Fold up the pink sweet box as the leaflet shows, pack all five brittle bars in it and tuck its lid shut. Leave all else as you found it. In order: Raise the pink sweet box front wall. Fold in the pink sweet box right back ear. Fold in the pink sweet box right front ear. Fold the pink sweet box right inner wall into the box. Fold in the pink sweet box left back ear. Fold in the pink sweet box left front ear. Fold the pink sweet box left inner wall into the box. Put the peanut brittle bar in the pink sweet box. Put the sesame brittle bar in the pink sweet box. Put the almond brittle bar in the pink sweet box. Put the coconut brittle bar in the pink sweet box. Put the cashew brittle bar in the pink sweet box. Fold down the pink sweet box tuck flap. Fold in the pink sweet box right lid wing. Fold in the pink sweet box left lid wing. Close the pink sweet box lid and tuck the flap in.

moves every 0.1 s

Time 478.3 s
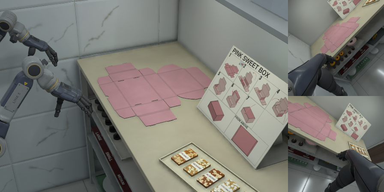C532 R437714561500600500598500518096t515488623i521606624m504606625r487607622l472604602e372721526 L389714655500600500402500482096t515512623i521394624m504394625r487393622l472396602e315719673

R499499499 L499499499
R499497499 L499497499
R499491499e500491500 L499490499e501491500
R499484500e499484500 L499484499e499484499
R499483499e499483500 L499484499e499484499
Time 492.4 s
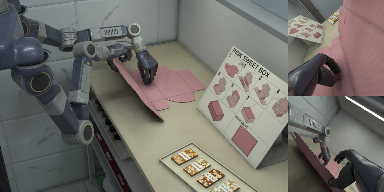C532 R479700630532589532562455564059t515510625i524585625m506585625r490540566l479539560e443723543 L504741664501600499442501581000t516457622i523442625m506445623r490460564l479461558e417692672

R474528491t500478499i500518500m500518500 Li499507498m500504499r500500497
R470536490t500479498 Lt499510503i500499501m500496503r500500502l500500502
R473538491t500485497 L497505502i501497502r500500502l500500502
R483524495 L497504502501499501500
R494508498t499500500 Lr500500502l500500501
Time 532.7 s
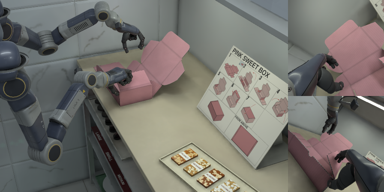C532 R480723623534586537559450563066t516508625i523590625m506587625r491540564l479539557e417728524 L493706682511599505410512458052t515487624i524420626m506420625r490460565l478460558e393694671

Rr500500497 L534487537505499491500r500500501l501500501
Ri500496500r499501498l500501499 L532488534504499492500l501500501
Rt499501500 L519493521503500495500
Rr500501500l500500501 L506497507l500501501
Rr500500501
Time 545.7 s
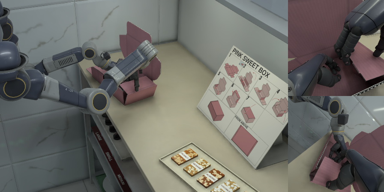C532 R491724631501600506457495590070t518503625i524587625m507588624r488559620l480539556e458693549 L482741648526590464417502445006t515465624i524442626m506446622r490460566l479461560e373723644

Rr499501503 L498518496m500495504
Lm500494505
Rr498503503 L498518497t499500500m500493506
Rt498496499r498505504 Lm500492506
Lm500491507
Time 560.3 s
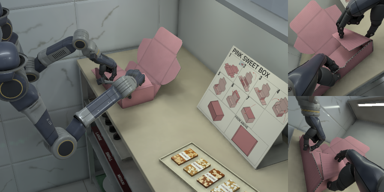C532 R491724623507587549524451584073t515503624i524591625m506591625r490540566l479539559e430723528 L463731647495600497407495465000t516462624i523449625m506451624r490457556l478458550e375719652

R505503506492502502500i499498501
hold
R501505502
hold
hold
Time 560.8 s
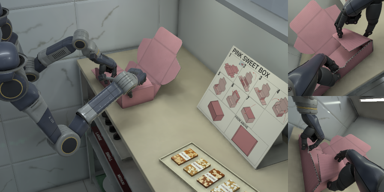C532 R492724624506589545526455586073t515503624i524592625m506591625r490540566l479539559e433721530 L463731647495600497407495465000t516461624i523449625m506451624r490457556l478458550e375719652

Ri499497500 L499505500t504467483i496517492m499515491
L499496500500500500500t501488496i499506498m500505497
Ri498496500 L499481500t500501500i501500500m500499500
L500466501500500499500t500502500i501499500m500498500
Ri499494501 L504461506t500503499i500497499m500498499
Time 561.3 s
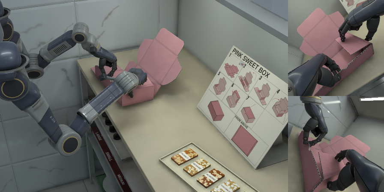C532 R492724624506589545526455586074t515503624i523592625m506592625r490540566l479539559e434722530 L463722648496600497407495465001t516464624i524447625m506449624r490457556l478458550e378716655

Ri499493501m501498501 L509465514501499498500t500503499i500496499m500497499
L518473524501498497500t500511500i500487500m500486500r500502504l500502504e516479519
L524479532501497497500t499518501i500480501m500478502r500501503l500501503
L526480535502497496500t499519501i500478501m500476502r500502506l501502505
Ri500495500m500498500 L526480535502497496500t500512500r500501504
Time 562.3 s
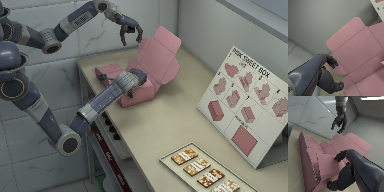C532 R492725624506589544526456586072t515503624i524590626m507591625r490540566l479539559e433722530 L490697684508600503411508456052t515487624i524420626m506420626r490459565l478460558e396692670

L523482533503497496500r500501501
L514488519r500501501
Ri500497500
Rm499499500
L499500499500500499500l501500500
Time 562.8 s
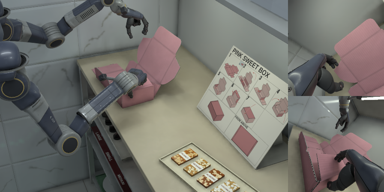C532 R492725624506589544526456586072t515503624i523590626m506590625r490540566l479539559e433722530 L495693691510599505412511454052t515487624i524420626m506420626r490460566l478461559e400686671

L499500500
L501501501
Ri501497499 L511505506
Rm500500499 L522509511500501501500
L526513512
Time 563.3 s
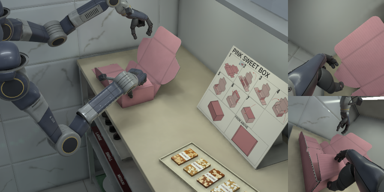C532 R492725624506590544526456586072t515503624i524590625m506590625r490540566l479539559e433722530 L502696695510599504411510455052t515487624i524420626m506420626r490460566l479461559e403684670

L521516510501500500500
R499501500502500499500i500498501m501500501 L506521503
R499500500504500498500 L491523495
R499499500503500499500 L481512490498500503500
R499499500502500500500 L477496488496500507500
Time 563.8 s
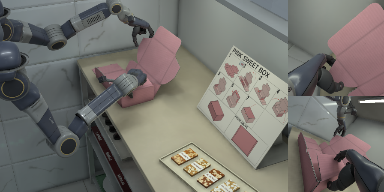C532 R492725625507588548525452584071t515503624i524588625m507590626r490540566l479539559e432722529 L500705694506600503411507455052t515487624i524420626m506420626r490460566l479461559e403687668

Ri500501500 L476486487496500509500e497491507
L474485486496500509500
Rt501500500 L473487485496500508500
Ri499501500 L473491486497500506500
R499500500498500500500i499502500 L474495486498500503500
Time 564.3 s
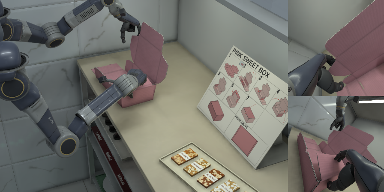C532 R492725625507587548526452584072t515503624i524590625m507590626r490540566l479539559e432722529 L486699686494600497411493455053t515487624i524420626m506420626r490460566l479461559e400686671

L475498486
R499500500498500501500 L476499487
R499500500498500501500 L478499488
Rm499500500 L486499492
R499500499499500500500
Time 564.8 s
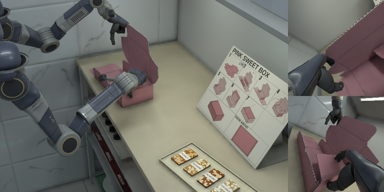C532 R492725625506589545526455585073t515503624i523591625m506591625r490540566l479539559e433722530 L476698681493600496411492455053t515487624i524419626m506420626r490460566l479461559e394692671

hold
Li500501499
hold
hold
R499499498m500500499 L499499498
hold
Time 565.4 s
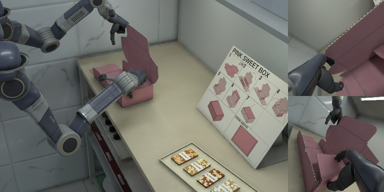C532 R492725625506589545526455586073t515503624i523591625m506591625r490540566l479539559e433722530 L476698681493600496411492455052t515487624i524420625m506420626r490460566l479461559e394692671

R499499498
Ri501499500 Li500500501
Rm500500501
hold
hold
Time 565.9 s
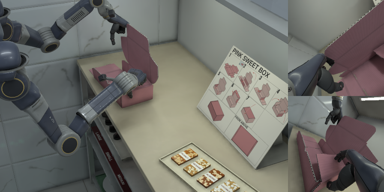C532 R492725624506589545526455586073t515503624i524591625m506591625r490540566l479539559e433722530 L476698681493600496411492455053t515487624i524420626m506420626r490460566l479461559e394692671

R498500500499494499500t500508500i500492500m500492500
R497501500497488499500t500509500i499496500m500496499
R497503500496485499500t501527498i499488500m500488498r500501498l500500498e520489502
R497503501496485499500t503541491i498482498m500482496r500500497l501500497
R497502500497486499500t504542488i499479498m500480496r500500497
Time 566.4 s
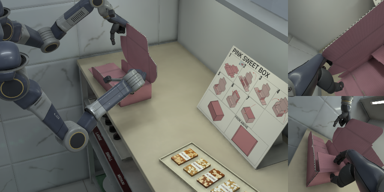C532 R491726625499592540505460591029t515530622i522574625m506576623r490540564l479539557e440718531 L476698681493600496411492454053t515487624i524419626m506419626r490460566l479461559e394692671

R496501500497486499500t503531488i499480496m500483497r500500497l501501497
R497503501495485499500t503520493i500485497m500485498r500500497
R498504502494484498500t502511497i500491498m500490500r500500497l500500498 Lm501501499
R498504503494483498500t501502501i500499501m500494501r500500497l500500498 Li500502499
R498505503494483498500t499495502i500505502m500500502l500500498
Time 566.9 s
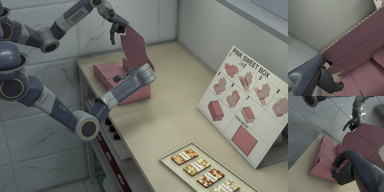C532 R490726625492594532476467591011t517537622i523562624m506565622r490540559l479540554e450710535 L476698681494600496411492454054t515487624i524419625m507419625r490460566l479461559e394692671

R498506503494483498500t499493502m500502502r500501498l500501498 Lm500502499
R498507503494485498500i501504501 Lm500502500
R498506501496491499500t500495501i501503500m500503502r500502499l500501500 Li500502500
Rt500496501m500503502r500501501l500500501
Rt500496501r500500502l501499502 Li500502500
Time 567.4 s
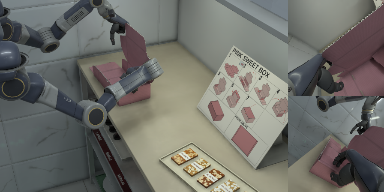C532 R490727626489596525459473587025t515528624i524568625m506568624r490542558l478541553e456702540 L476698681493600496411492455052t515487624i524420625m507420625r490460566l479461559e394692671

R499503498499500500500t499488501i500508501m500509502r500499505l500499504 L500499497
Rt500487501i500511501m500513502 Lm499500500
Rt500490500m500513501
Ri500504500m501509500r500500502l500500502 Li500500501m500499500
Rr500500502 Li500499500
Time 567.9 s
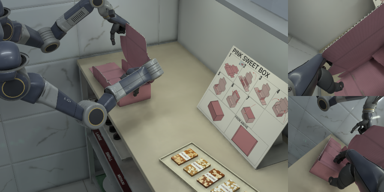C532 R490727626489596524459474587051t515515624i524579626m507584626r490541564l478540557e456702540 L476698681493600496411492455052t515487624i524420625m506420625r490460566l479461559e394692671

Rm500498500r500500502l500500502 Li500499500
R499499499m500495500r500500502
Rl501500501
Rm500497499l501499501
Rm500497499
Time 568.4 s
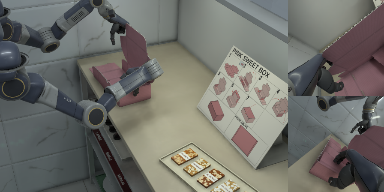C532 R490727626489596524459474588050t515515624i524579626m507580625r490541566l479539559e456702540 L476698681493600496411492455053t515487624i524420625m506419625r490460566l479461559e394692671

hold
Rm499498500
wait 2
Rm500498500
hold
Rm500498501
hold
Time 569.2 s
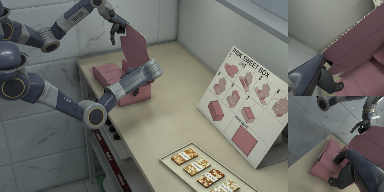C532 R490727626489596524459474588049t515515624i524579626m506579625r490541566l479539560e456702540 L476698681493600496411492455053t515487624i524420625m506419625r490460566l479461559e394692671

R499501499496500498500t500505500i500495500m500494500
R497503501490500495500m500499500
R496504503485500493500i500494500m500500499
R496505503483499492500t500504500i500494500m500502500
R496506503483499492500i500499500
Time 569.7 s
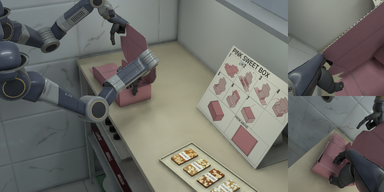C532 R489729626498600505458495590040t515520624i524572626m506578625r490541566l479539560e458697544 L476698681493600496411492455053t515487624i524420625m506419625r490460566l479461559e394692671

R496507502484499492500t500504500i500501500
R497507501487500493500t500506499i500496499m500496499r500500499l500500499
R498506499491500496500r500500498
R499505498494500497500t501507499i500495499m500496499l500500498
R499505498496500498500t501508499i500495500m500497500r500500498
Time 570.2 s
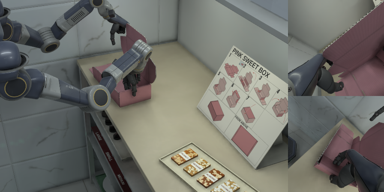C532 R489732626508598483458519589035t515522624i524570625m506575624r490540564l479539558e459692550 L476698681493600496411492455053t515487624i524420625m506419625r490460566l479461559e394692671

R499506497496500498500t501509499m500497500l500501498
R499506497496500498500t501510498i499495499m500497499r500500498
R499506498496499498500t501511498i499495499m500496499
R499506498496499498500t501511497i500495499m500496499
R499504498497500498500t501512498m500496500
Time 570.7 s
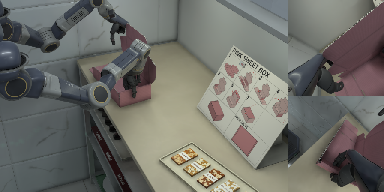C532 R490734625512596475459528587023t515528623i523563624m506569624r490540562l478540556e458690552 L476698681493600496411492455053t515487624i524420625m506419625r490460566l479461559e394692671

Rt501512497i500496500m500497500l500500499
R499502498t501513497i499495500m500497500r499501499
R499501497t501515496i499493499m500496499
Rt501517495i499492498m500496499
R499501497t501518495i499490498m500495499r500500499l501500499
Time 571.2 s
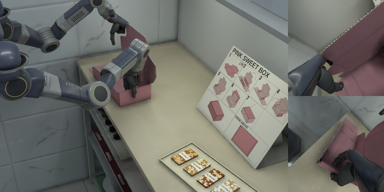C532 R490734625513596474459529587020t515529624i523564625m506566624r490541561l478540556e458690552 L476698681493600496411492455053t515487624i524420625m506419625r490460566l479461559e394692671

R500500496
R500500496t502520494i499489497m500494498
R500500496
R500499496t502521493i498488496m499492497r500501499
Rt502522492i498487496
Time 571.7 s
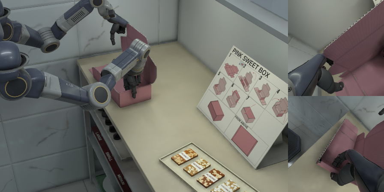C532 R490734624512596475459528587019t516530624i524563625m506566624r490541560l479540555e459691551 L476698681493600496411492455053t515487624i524420625m506419625r490460566l479461559e394692671

R500498497t502523491l500500499
Rt502525491m500491497r500500499
Rt502525490i498486495m500491496
Rt503526490m500490496
Rt503527489i498485494l500501499
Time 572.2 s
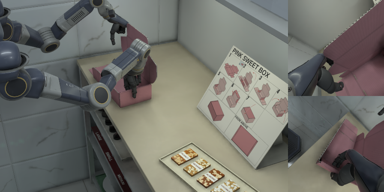C532 R490733624512596475459528587019t515530624i523563625m506565624r490541559l478540554e459691551 L476698681493600496411492455053t515487624i524420625m506419625r490460566l479461559e394692671

hold
Rt503529488i498485494m499489495r500501499
hold
Rt503531487i497482494m499487495
R499499499499500500500
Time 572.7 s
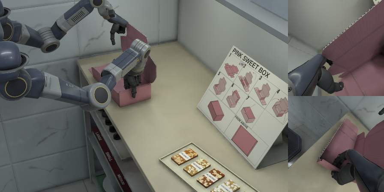C532 R490734623513596474459529587006t516539622i523559624m506561622r490542558l478541553e459691551 L476698681493600496411492455053t515487624i524419625m506419625r490460566l479461559e394692671

Rt503526488i497482494m500488496r500500499
R499498499t503527487i498481493m500488495
Rt503530485i498480492m499487494l501500499
R499500499t503529486i497482493m499489495r500501499
R499501498501500500500t501526489i494487495m499492497r500501498l500501499
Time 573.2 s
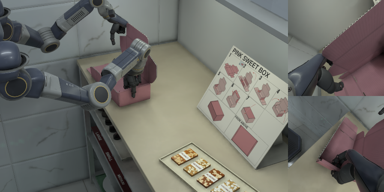C532 R490733623512596474459529587004t517537623i528555624m506557622r490543557l479541552e459690551 L476698681493600496411492455053t515487624i524419625m506419625r490460566l479461559e394692671

R499502497506500503500t501524490i493489496m499494498l500501499
R501501496512500506500t501521492m499495498
R501502496514500507500t501519493i497488495
R502503496514500506500t501517493m500495498
R501506497510500504500t501516494i498489495
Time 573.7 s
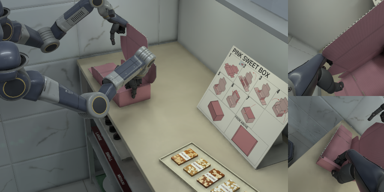C532 R490734623503600494457507590004t515538623i523557625m505558623r490543556l478542551e458697545 L476698681493600496411492455053t515487624i524419625m506419625r490460566l479461559e394692671

R500509498t501514495m500495498
R500513499500500501500i499490496m500496498
R500516498
R500519498t502516494i499492497m500498499
R500522497i498492497 Li500501500
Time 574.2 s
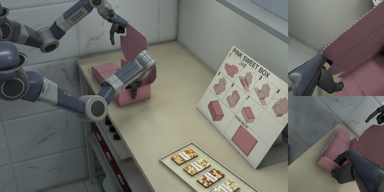C532 R490734623503600498457503590005t516536623i524555624m506557622r490544555l478542551e457698544 L475698681493600496411492455053t515487624i524419625m506419625r490460566l479461559e394692671

R500522497
hold
hold
Li500502500
Rt502521492i498492497m500497499 Lt500501500i500500501m500499500
R500515497499501502500t504533483i497485493m500491496r499499503
